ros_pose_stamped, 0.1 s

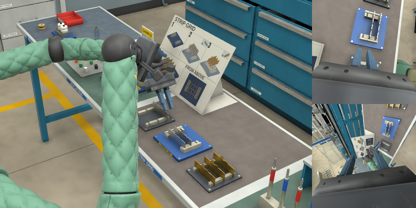R 661 -384 430, 72 41 -55, -55 -15 -82, 56. L 847 -124 89, 4 -58 -81, -100 -6 0, 16. Camera 108 -1406 1026, 40 75 -53, 88 -47 0
right_pose: {position: {x: 0.6609, y: -0.3836, z: 0.4298}, orientation: {x: -0.728, y: 0.497, z: -0.208, w: 0.425}}
right_gripper: {position: 0.0560}
left_pose: {position: {x: 0.8466, y: -0.1235, z: 0.0894}, orientation: {x: 0.694, y: -0.651, z: 0.224, w: 0.210}}
left_gripper: {position: 0.0156}

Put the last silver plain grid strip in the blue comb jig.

right_pose: {position: {x: 0.6606, y: -0.3839, z: 0.4298}, orientation: {x: -0.727, y: 0.497, z: -0.208, w: 0.425}}
left_pose: {position: {x: 0.8529, y: -0.0755, z: 0.0872}, orientation: {x: 0.695, y: -0.651, z: 0.223, w: 0.210}}
